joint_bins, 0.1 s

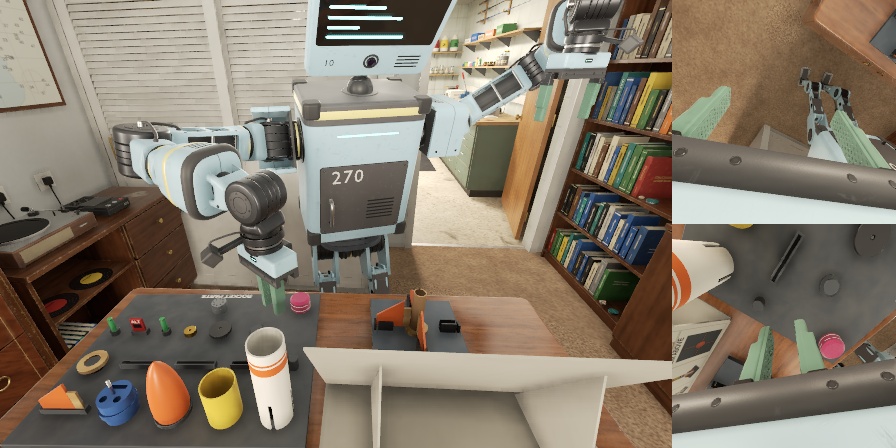R joints 116 54 -107 104 -83 82 106, 456 -293 143, 0 1 -100, -84 -54 0, 24. L joints 3 118 42 106 -53 109 -145, 317 392 420, 0 0 -100, 0 -100 0, 110. Torso joints 500. Base. Camera 910 -275 521, -87 20 -45, 23 97 -2

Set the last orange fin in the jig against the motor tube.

127 136 128 120 127 130 127 56 128 128 128 128 128 128 128 255 128 128 128 128
